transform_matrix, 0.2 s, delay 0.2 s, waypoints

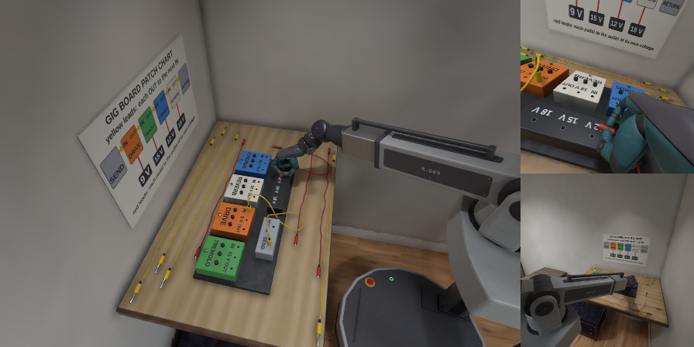R 663 -165 68, 2 40 -92, 100 -5 0, 0, tips 18 39 103, 19 59 104, 7 33 70, -7 28 64, -17 31 57. Base. Camera 468 597 902, 24 -65 -72, -94 -34 -1
matrix: 0.041 0.999 0.021 0.663 0.917 -0.046 0.395 -0.165 0.396 0.002 -0.918 0.068; gripper: 0.000; thumb: 0.018 0.039 0.103; index: 0.019 0.059 0.104; middle: 0.007 0.033 0.070; ring: -0.007 0.028 0.064; little: -0.017 0.031 0.057
base: 0.000 0.000 0.000

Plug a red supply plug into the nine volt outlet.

matrix: 0.043 0.999 0.024 0.664 0.923 -0.049 0.381 -0.165 0.382 0.006 -0.924 0.067; thumb: 0.019 0.047 0.098; index: 0.020 0.053 0.101; ring: -0.008 0.029 0.062; little: -0.016 0.031 0.058
